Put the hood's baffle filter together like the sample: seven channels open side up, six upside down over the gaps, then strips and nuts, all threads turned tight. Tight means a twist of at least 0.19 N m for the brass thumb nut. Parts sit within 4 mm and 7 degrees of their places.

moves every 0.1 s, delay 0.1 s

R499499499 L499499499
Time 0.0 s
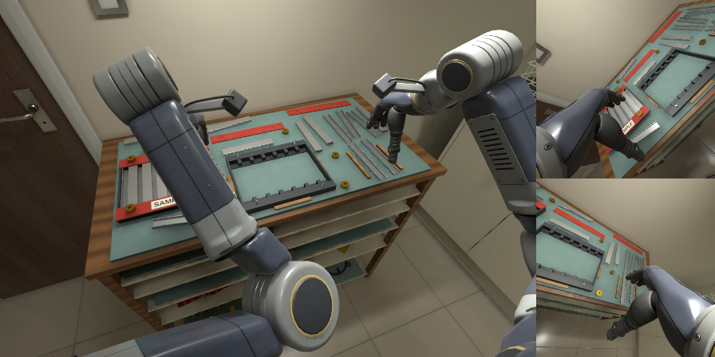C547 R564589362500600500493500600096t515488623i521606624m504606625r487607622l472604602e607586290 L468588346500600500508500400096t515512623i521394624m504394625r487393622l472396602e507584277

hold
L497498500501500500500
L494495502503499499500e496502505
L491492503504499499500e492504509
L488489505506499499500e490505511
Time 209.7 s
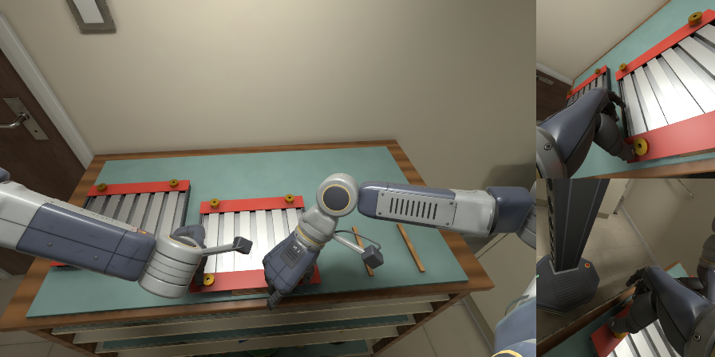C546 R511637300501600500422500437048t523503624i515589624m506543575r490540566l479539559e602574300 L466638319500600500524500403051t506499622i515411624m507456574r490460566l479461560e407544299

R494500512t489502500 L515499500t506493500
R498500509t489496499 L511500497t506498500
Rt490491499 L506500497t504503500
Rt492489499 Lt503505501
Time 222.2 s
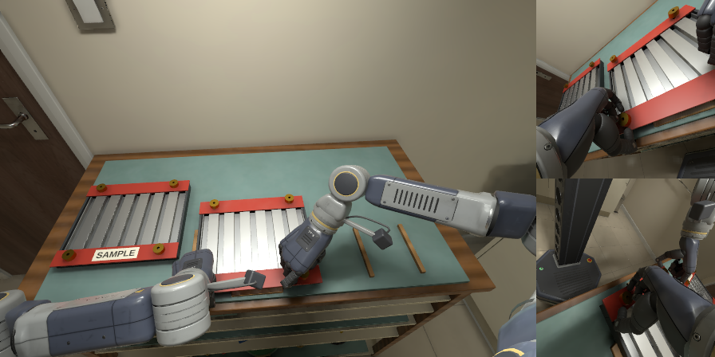C547 R520641310500600500422500437021t517521607i517572607m506543574r490540566l479539560e605577296 L471642306500600500524500403021t517478606i517427608m506456574r491460566l479461560e401609273

Rt500505500i500496501 Lt500495500i500505500e513525475
hold
Ri500495500 L501500498t501496500i501505500
Rt500502500i501495500 Li501505500
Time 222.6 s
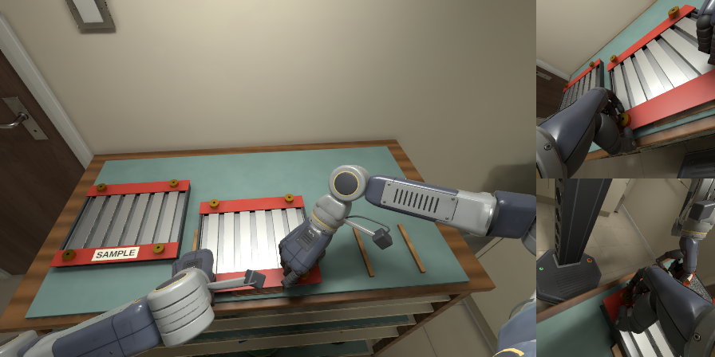C547 R520641310500600500422500437016t517525607i517569608m506543574r490540566l479539560e605577296 L470641306500600500525500403016t517475606i517431608m506456574r491460566l479461560e406619263

R500500500t500502500i500495500 Li500505500
Ri501495500 Lt500498500i499500500
Rt500503500i500500499 Lt500497500i500499500
Rt500503499i500500499 Lt500496500
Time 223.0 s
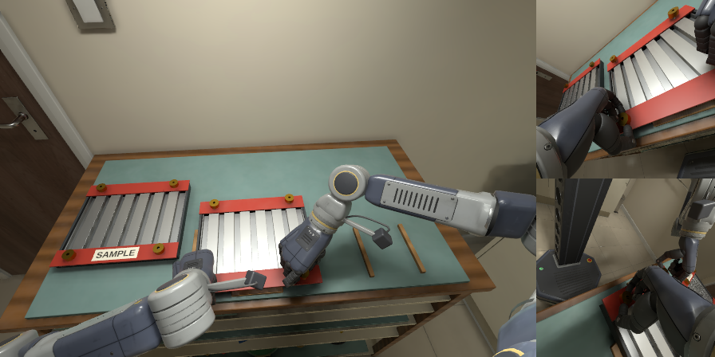C547 R520641310500600500422500437011t517528607i518565608m506543574r490540566l479539560e605577296 L471641306500600500525500403012t517472607i517433608m506456574r491460566l479461560e406619264

Rt500501499i500497499 Lt500496500
Rt501507497i502489496m500500498r500500498l500501498 Lt500499499i500503499
R500499499t502512495i503485493m500500497r500500497l501500497 Lt501492496i502510496m500500498r499500498l500499498
Rt502513494i503485492m500500497r500500497l501500497 Lt502485493i503516492m501500497r499500497l501500497
R501499499500508500500i502486493m500500497r500500497l501501497 L500499500500508499500t502483491i503518490m501500497r500500497l501500497
R501499499500524500500i502486492m500500497r500500497l501500498e517496483 L500499500500524499500t502482491i503517491m500500497r500500497l501499497
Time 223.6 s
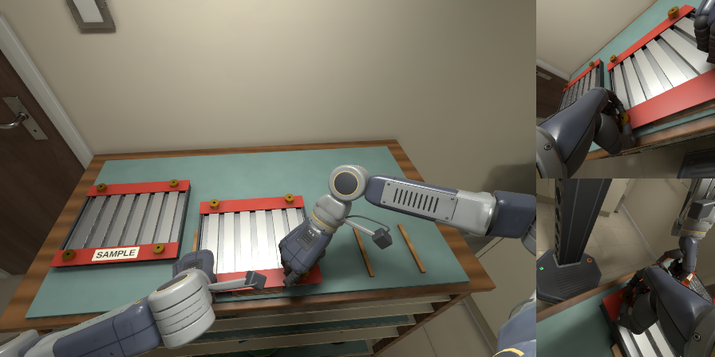C547 R520641310500600500422500437009t517530606i518563608m506543572r490540564l479539557e606577296 L471642306500600500525500403008t518469606i518436607m506456572r490460564l479461558e406619263

R501499499500536500500t502514493i503484491m500500497r500500497l500500498 L500499500501537500500m500500497r500500497l501499497
R501499499500541500500t504516492i504482490m500500497r500500497l500500498e522489475 L500499500500541500500m500500497r500500497
R501499498500541501500t505517491i504482489m500500497l500500498 L501499500500540499500m500500497r500500497l500500498
R502500498500539500500m500500497r500501497l500501498 L500499501500538499500
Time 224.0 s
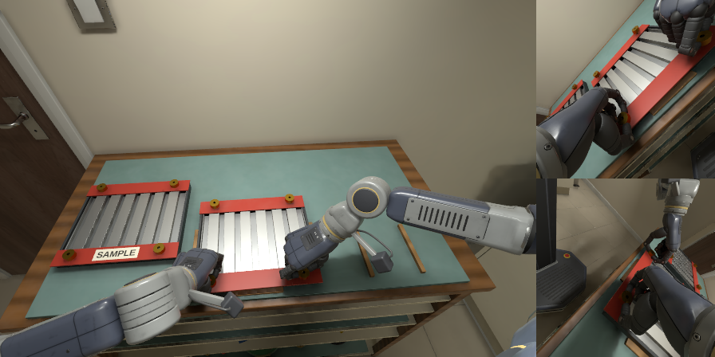C547 R521641311501600500402501479008t513530606i518563608m506544568r490540560l479540554e613574288 L471642306500600500477500403006t517468606i523438607m506456568r490460560l479460554e390605259

R502500497500537500500t508517491m500500497l500501498e510496484 L500499501500537499500m500500497r500499497l500500498e473445503
R501500497500536500500e508529476 L500499501500536499500
R501500498500536501500m500501498r499501499l500501499e504549471 L500499501500535499500
R502499499501526501500 L500498502500524499500t502484491m500499498r499499499l500499499
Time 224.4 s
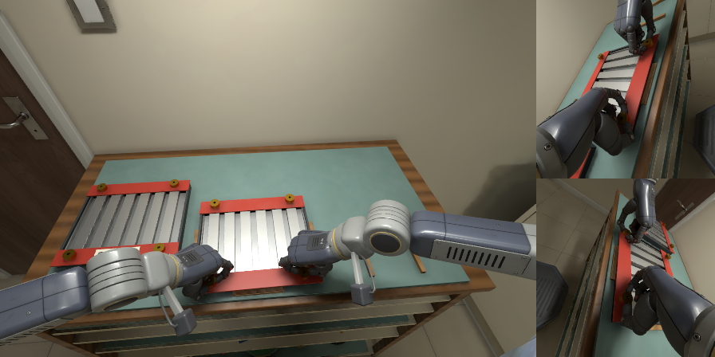C547 R521641310501600500406501533008t511530606i518563608m506544564r491541557l479541552e618575279 L471642306500600499429499429005t519467606i524438606m506456565r490459557l479460552e379583260

R502499500
Rt511517490i504482489m500501500r500501499
Lr500498499l500499500
hold
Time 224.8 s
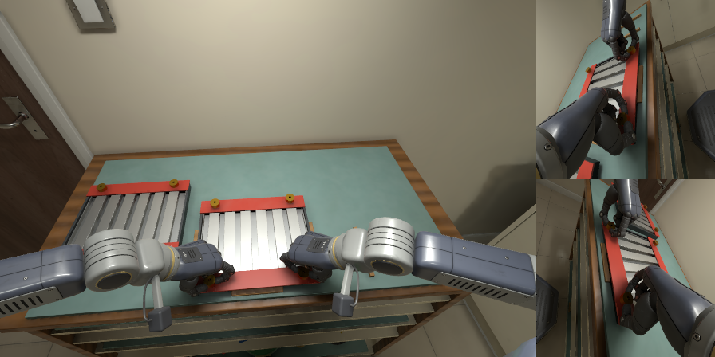C547 R521641310500600500415500553009t511530606i518564608m506545563r490542556l478542551e618584274 L471642306500600499416500446005t521467606i523438607m506455563r490458556l478459551e378572264

R502500500500507499500
R501500499500517499500
R501500499500523500500
R502500499500525500500
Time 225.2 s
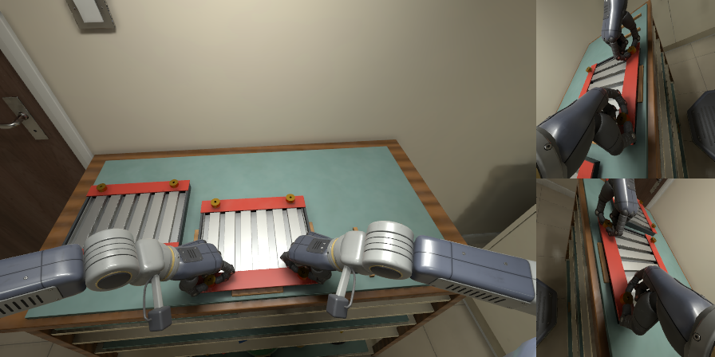C547 R521641310500600500421500561009t511530607i518564608m506545563r490542556l478542551e617588273 L471642306500600499416500445005t521467606i523438607m506455563r490457556l478458551e378572264

R502499500500521500500
Rt513518490
hold
hold
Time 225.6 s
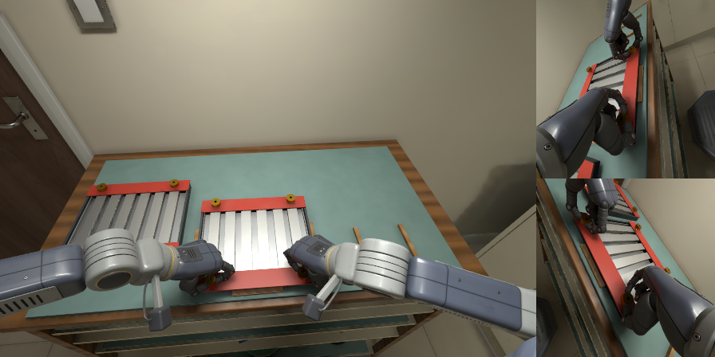C547 R521641310499600500439500579009t509530607i519564608m506545563r490542556l478542551e614598270 L471642306500600499416500445005t521467606i523438607m506455563r490457556l478458551e378572264

Lt500492496i497509496
Lt500499500i500501500
Rt515518489 Lt500501500i501499500
Lt500503501i502498500
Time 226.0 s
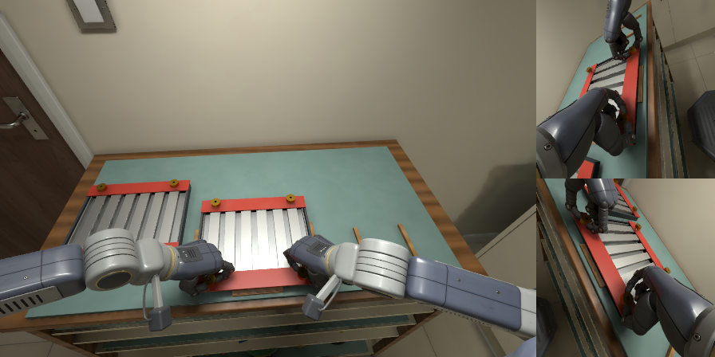C547 R521641310500600500439500579009t510530607i519564608m506545563r490542556l478542551e614598270 L471642306500600499416500446007t521468606i522437608m506455563r490457556l478458551e378572264

Lt500504500i501497499
Lt499508500i500493500m500501503r500501502l500501501
Lt497508501i498493501m500500506r500504504l500500503
Lt497506501i496495501m500500506r500501505l500501504
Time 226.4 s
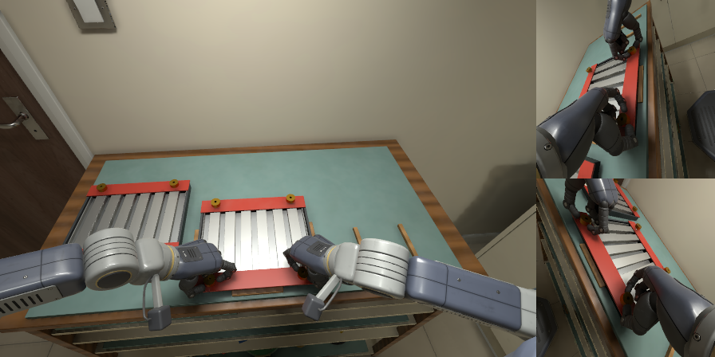C547 R521641310500600500439500579009t510530607i519564608m506545563r490542556l478542551e614598270 L471642306500600499416500446016t520475607i524431607m506456565r490458557l478459552e378572264

Lt497502499i495498500m500500506r500501503
Lm500501505r500500502l501502505
Lt499500499i497500499r500500502l501502503
Li498500500m500500502r500500502l501501503
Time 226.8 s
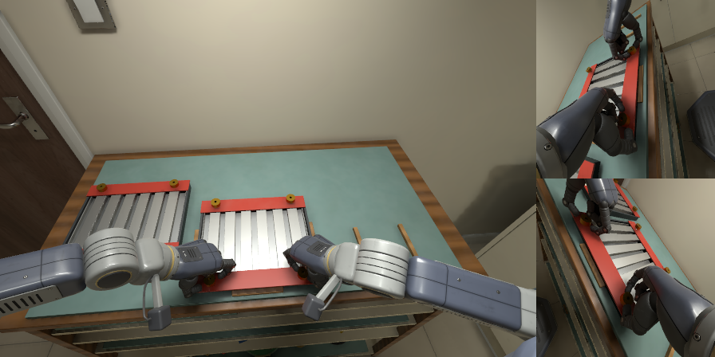C547 R521641310500600500439500579009t510530607i519564608m506545563r490542556l478542551e614598270 L471642306500600499416500446021t517478606i518428608m506457573r490459562l478461557e378572264

L501499499501498500500r500500502
L501499499501494500500r500500502
L500500499500486500500r500500502l500500501
L500501499499477500500r500500502
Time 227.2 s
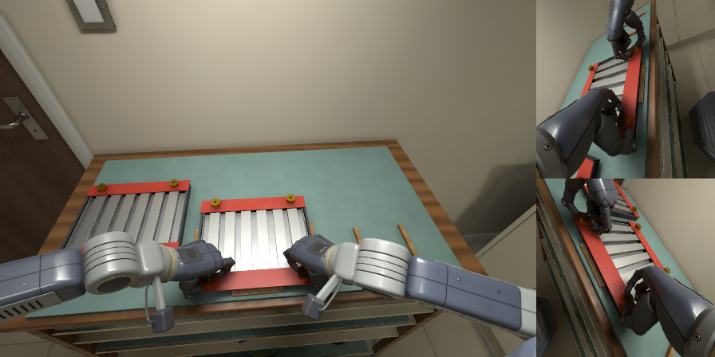C547 R521641310500600500439500579009t510530607i519564608m506545563r490542556l478542551e614598270 L471641306500600500420500440022t517479606i517428608m506456574r490459564l479461559e378574263

L501500498500469501500
L500500499500463501500
L500499499500460501500
L500499498500459501500
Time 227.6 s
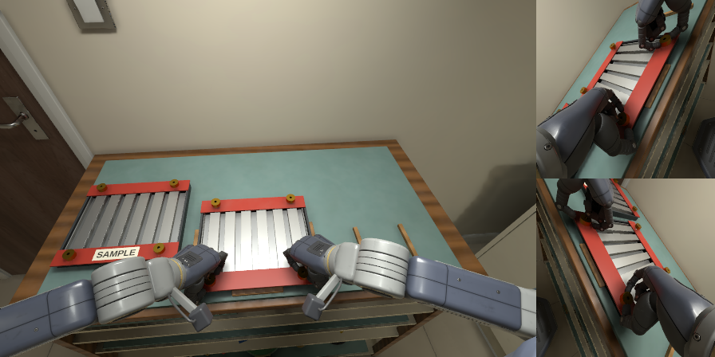C547 R521641310500600500439500579009t511530607i519564608m506545563r490542556l478542551e614598270 L471642306501600499458500409021t517479606i517428607m506456574r490460566l478461560e383594258

L501500498501461501500
L501500498500465501500
L501501498500473501500
L501501498500482502500
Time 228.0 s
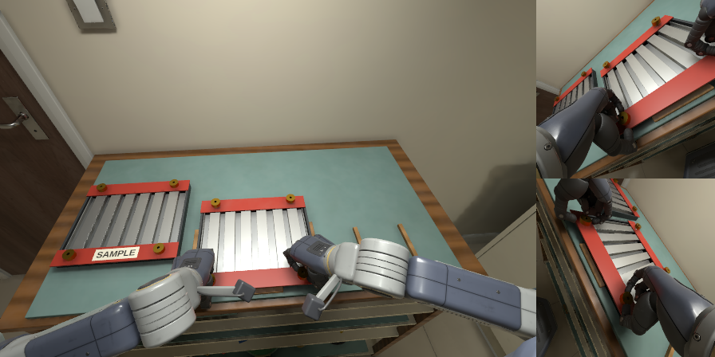C547 R521641310500600500439500579009t512530607i519564608m506545563r490542556l478542551e613598270 L471641306502600500512500401021t517479606i517428608m506456574r490460566l478461560e399614261

L500500499500491502500
L500500499500497501500
hold
hold
